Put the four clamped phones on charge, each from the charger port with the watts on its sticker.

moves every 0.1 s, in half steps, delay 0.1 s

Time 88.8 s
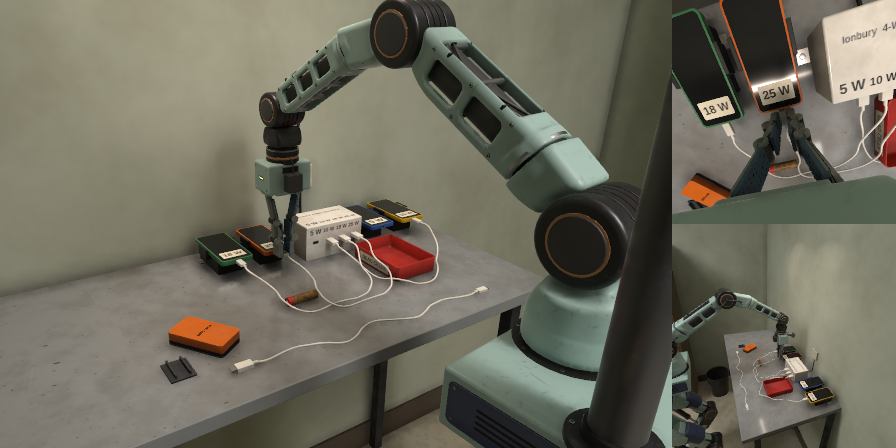C521 R478613514501600499582500557011e527506454

R485502522
R488502517
R494502508
R500502500
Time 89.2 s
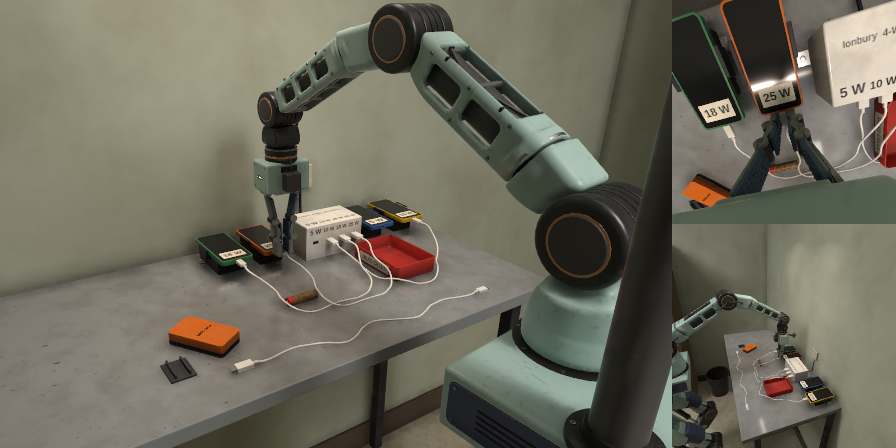C521 R477613515501600498582500557011e526508455

R501502499
hold
hold
R500500500499500499510
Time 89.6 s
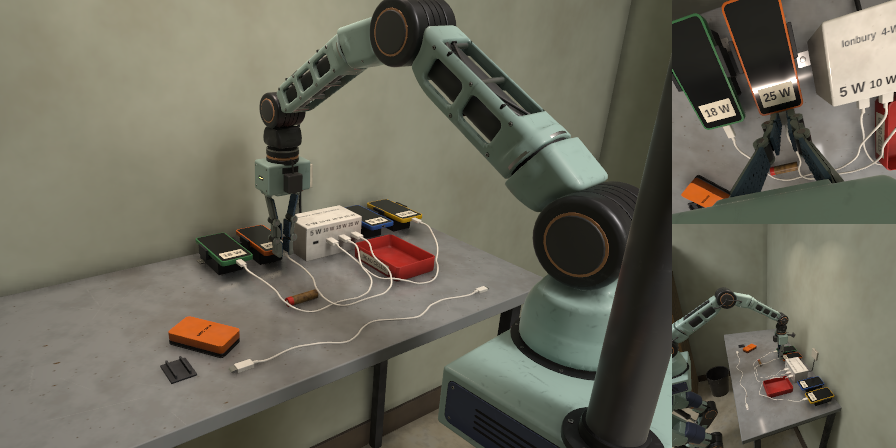C521 R477613515500600500582500557011e527505454

R500500500499500499508
R500500500500500500500
hold
hold
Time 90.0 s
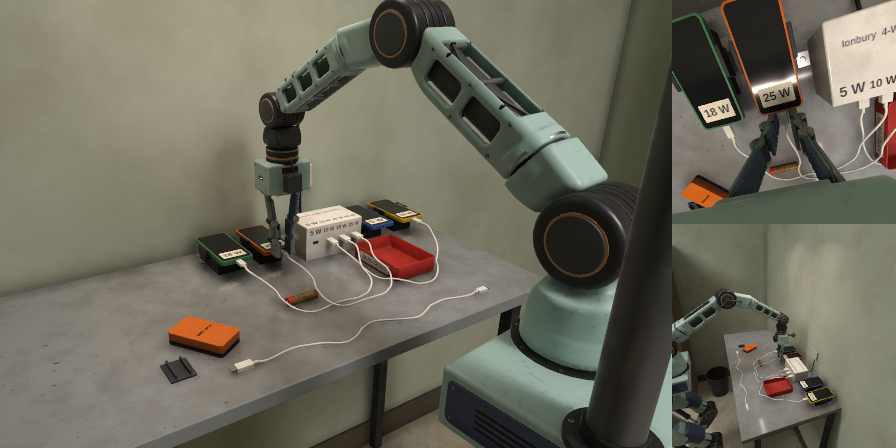C521 R477613515500600500582500557020e527506454

hold
R502484496500502500500
R509466492500506500509
R529452487500518500500
R550448483500530500500
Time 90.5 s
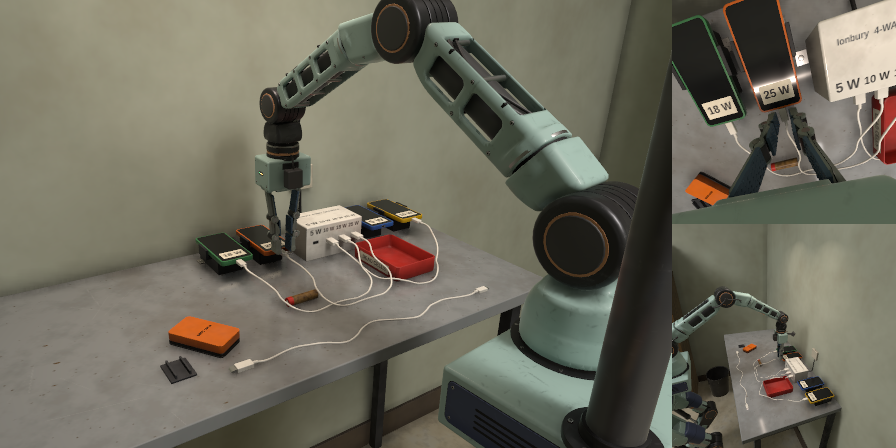C521 R478610514500600500583500555023e528503452

R571464483500538500500
R583484486499538499500
R587498487499538499500
R590502488500538500500
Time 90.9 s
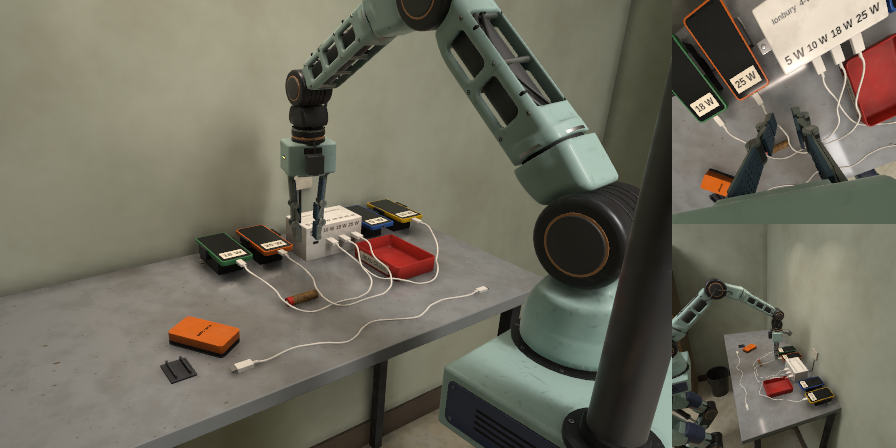C521 R492602511500600500595500532028e536492446

R590502488500538500500
R588502489499538499500
R587502487499538499500
R590502488499538499500
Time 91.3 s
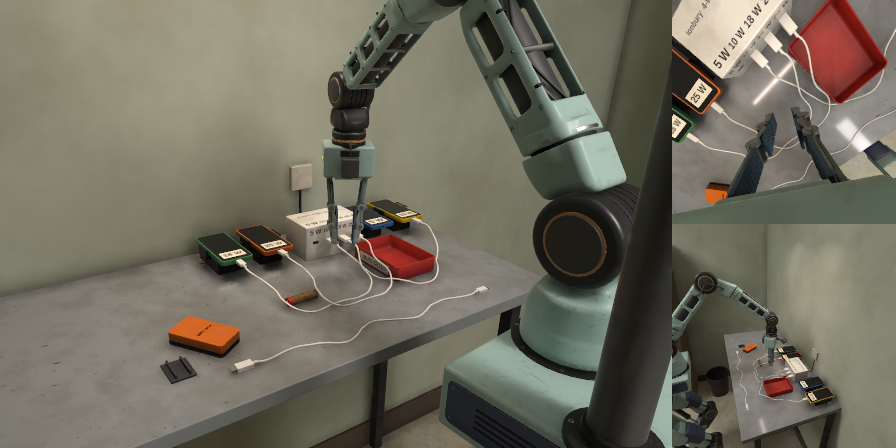C521 R514603507500600500600500501028e545483441

R590502488499538499500
R588504489500538500500
R590504488500538500500
R590502488499538499500
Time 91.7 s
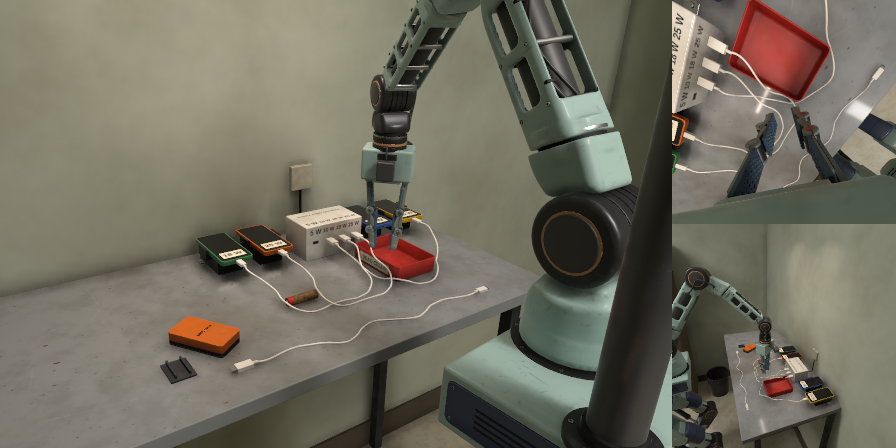C521 R531603505500600500597500475028e550480438

R590502488499538499500
R590502488500538500500
R588502486499538499500
R588504489500538497500
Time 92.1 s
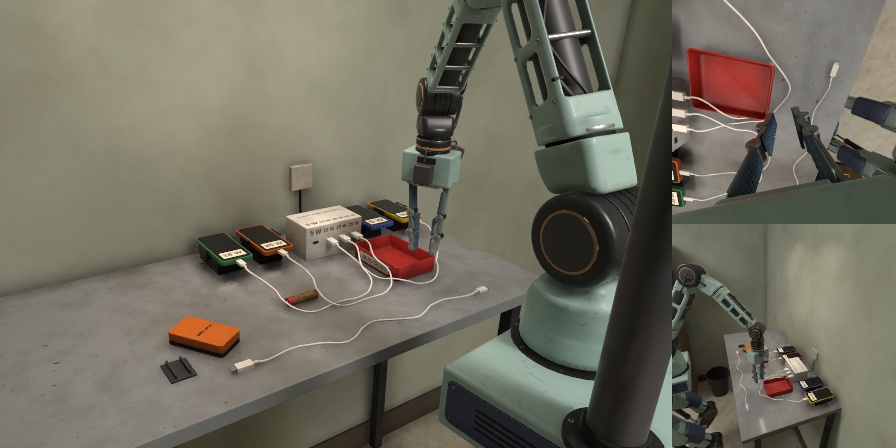C521 R550604502499600500586500449028e557477436

R590508488500538497500
R584514487500536500500
R571524491500532500500
R557534491499528499500
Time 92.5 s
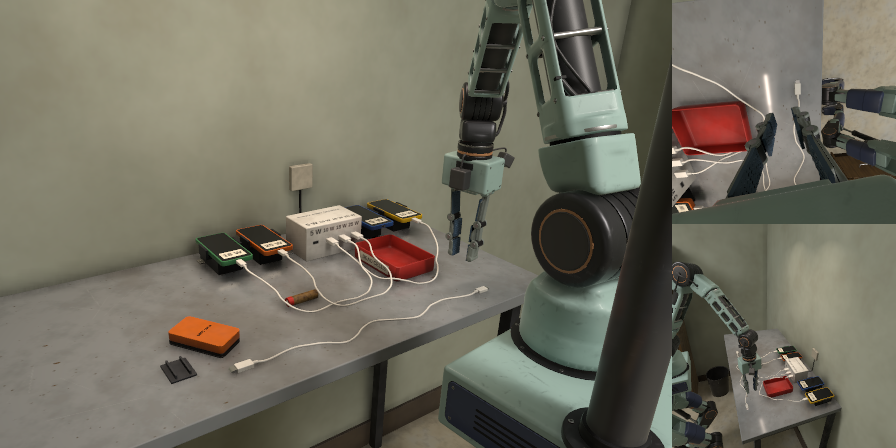C521 R571606499500600500566500425028e563476437

R533530494499520499500
R516522496500512500500
R506510500501506499500
hold
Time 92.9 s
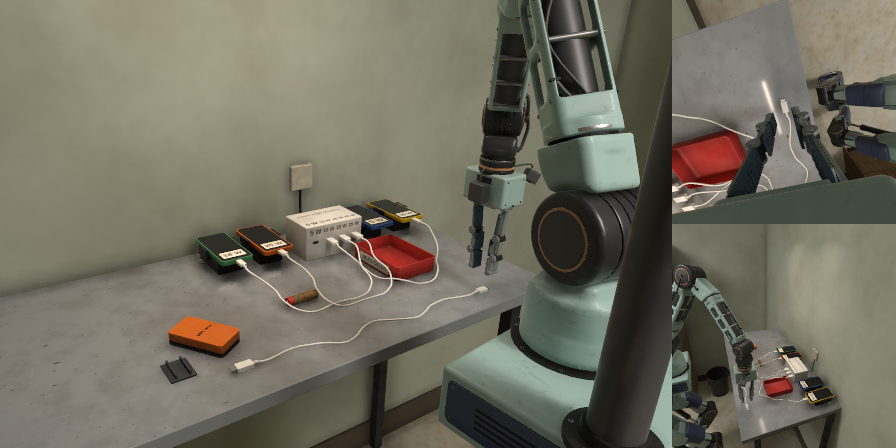C521 R577611498500600500555500417028e563477440

hold
hold
hold
R499518499500500500494
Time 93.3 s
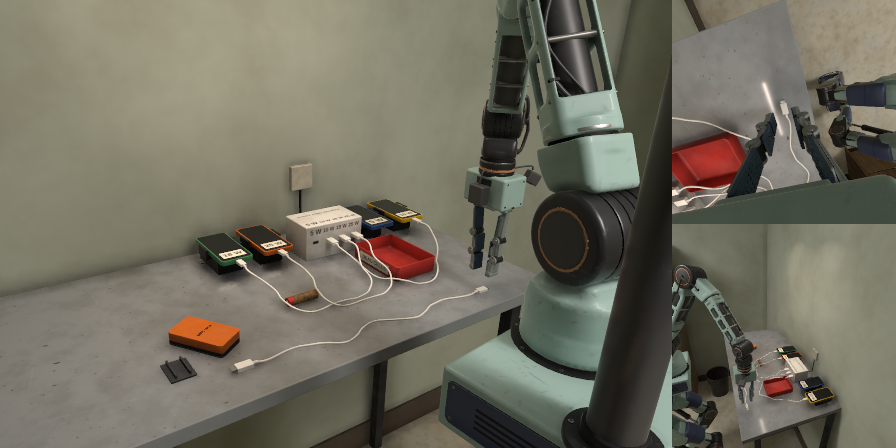C521 R577612498500600500555500416028e563478440

R497536497
R496544496
R497542497
R499532499
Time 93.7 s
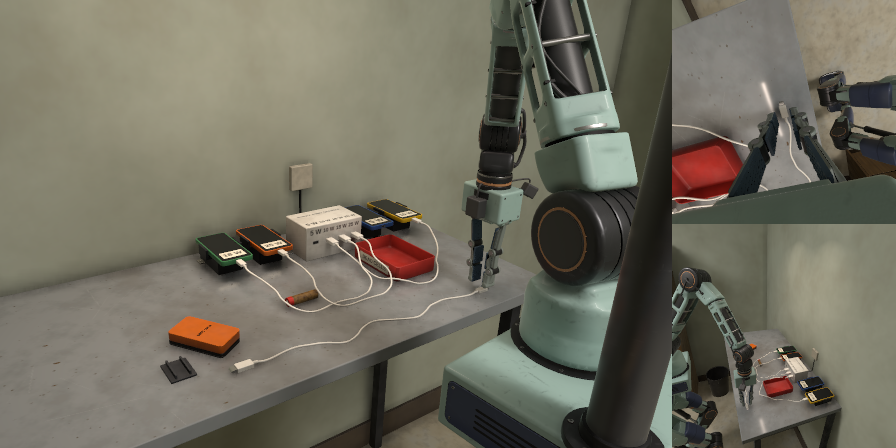C521 R576619497501600500555499416022e562480444

R499520499
hold
R500502500
R501502501500500500490
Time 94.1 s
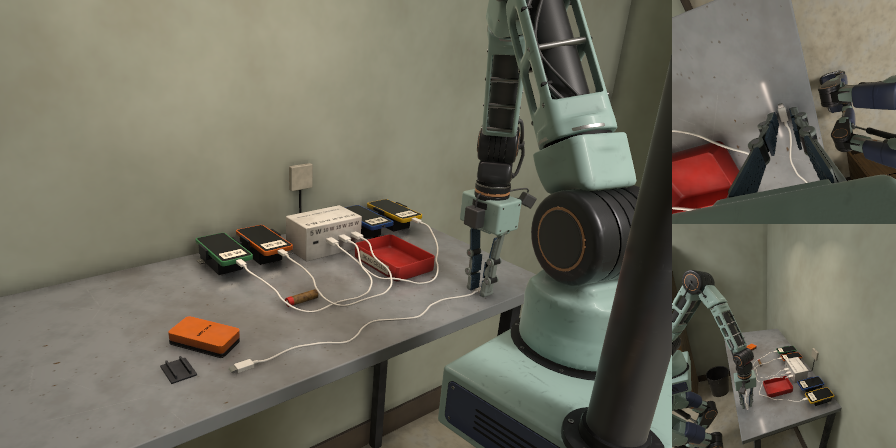C521 R576623497500600500555500416022e561482447

R501502501500500500490
R500502500500500500490
R500500500500500500486
hold
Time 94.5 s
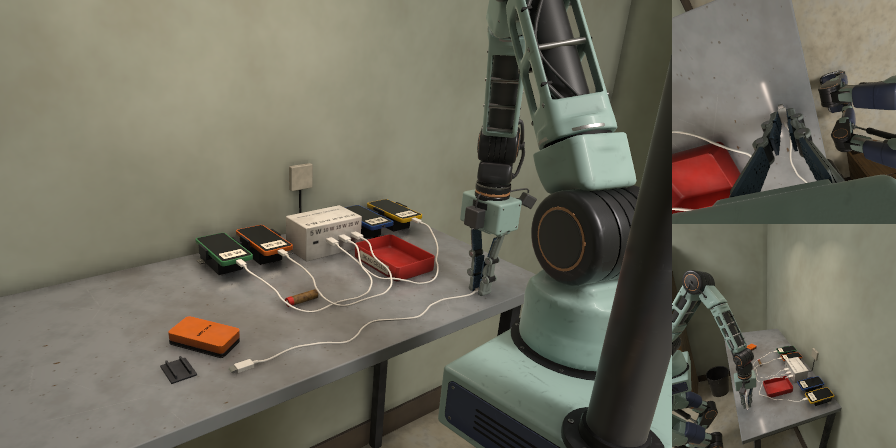C521 R576623497500600500555500416012e562482447

R500500500
hold
hold
R499484501500496500500
